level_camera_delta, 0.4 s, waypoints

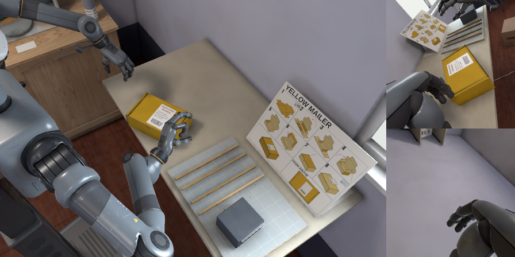R -20 953 697, 79 31 52, -7 -81 59, 67, tips 16 5 124, 27 88 125, 6 89 125, -13 40 66. L -314 985 1000, -6 100 3, -93 -7 36, 67, tips 17 -5 123, 27 -88 125, 6 -89 125, -16 -88 121. Base. Camera 2019, 0 81 59, 100 0 0

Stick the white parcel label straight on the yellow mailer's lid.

done
